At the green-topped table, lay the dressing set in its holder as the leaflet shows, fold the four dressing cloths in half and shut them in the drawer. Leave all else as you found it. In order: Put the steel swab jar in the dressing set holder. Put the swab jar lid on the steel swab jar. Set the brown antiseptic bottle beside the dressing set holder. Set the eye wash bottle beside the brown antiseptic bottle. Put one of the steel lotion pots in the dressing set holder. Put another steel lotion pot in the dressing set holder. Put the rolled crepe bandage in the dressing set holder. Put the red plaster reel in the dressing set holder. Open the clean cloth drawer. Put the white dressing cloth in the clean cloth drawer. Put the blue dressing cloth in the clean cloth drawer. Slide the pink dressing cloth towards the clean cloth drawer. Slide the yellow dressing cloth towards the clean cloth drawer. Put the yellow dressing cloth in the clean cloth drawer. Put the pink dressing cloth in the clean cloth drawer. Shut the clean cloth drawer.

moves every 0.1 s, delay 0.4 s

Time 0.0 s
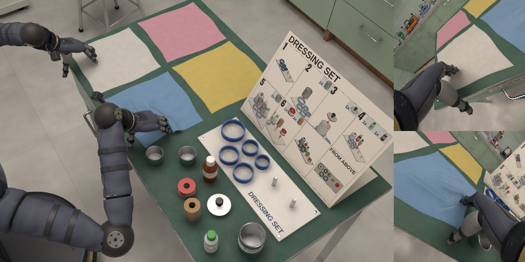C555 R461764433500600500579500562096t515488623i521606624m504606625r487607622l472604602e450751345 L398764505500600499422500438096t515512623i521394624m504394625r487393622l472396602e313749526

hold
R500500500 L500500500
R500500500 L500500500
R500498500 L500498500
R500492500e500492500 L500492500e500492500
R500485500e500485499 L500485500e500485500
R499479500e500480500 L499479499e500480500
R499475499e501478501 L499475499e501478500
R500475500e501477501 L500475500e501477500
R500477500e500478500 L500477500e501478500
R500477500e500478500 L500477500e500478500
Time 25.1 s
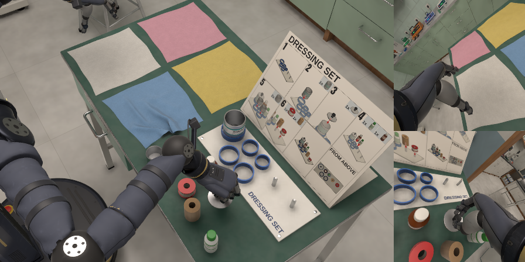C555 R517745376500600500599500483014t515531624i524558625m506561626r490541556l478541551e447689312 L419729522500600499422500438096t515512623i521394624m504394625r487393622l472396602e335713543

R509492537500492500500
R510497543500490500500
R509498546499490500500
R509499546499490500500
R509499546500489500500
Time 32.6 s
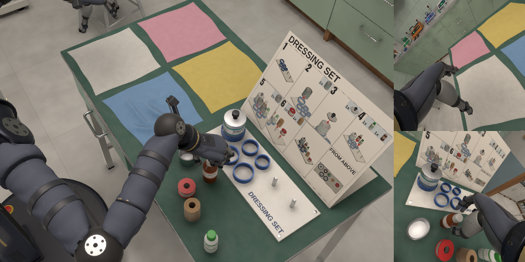C555 R510744398500600500598500518046t515516624i524577625m506577626r490540566l479539560e453700319 L419729522500600499422500438096t515512623i521394624m504394625r487393622l472396602e335713543

Rt500512500i500488500m500488500
Rt500510500i500488500m500488500
Rt500509500m500496500
Rt500504500m500498500
Rt500503499i500498499m500497499
Rt501511496i499494498m500492497r500500498l500501498
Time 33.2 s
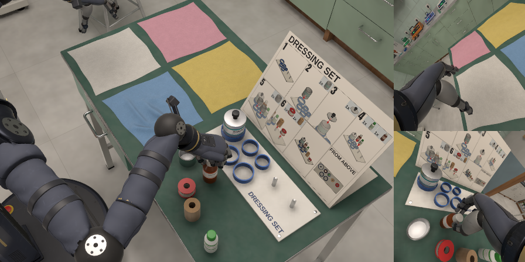C555 R510744398500600500598500518023t515527624i524565625m506565625r490540566l479539560e453700319 L419729522500600499422500438096t515512623i521394624m504394625r487393622l472396602e335713543

Rt502516495i499493497m500490496r500500497l501500497
Rm500492496
Rt501516495i499492497m500491496r500500497l501501497
Ri498493498r500500497l501500497
hold
Rr500500497l500500498
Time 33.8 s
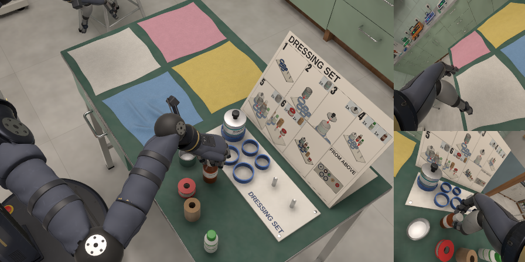C555 R510744398500600500598500518016t515529624i524560625m506562626r490540564l479539558e453700319 L419729522500600499422500438096t515512623i521394624m504394625r487393622l472396602e335713543

hold
R499498499r500501497l500500498
R499495499
R500489500l500501498
R501483501
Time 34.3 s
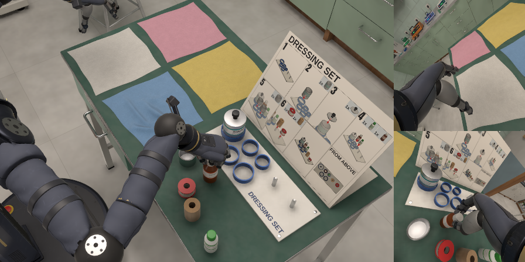C555 R510744398500600500598500518016t515530624i523560625m507561625r490540560l479540554e453700319 L419729522500600499422500438096t515512623i521394624m504394625r487393622l472396602e335713543

R502479502r499501499
R504478503t502518494i499492497m499490496l500501499
R509482507t502521494i499490497m499489496
R515487512t502523492i498489496m499488495r500502499
R522493517500499500500
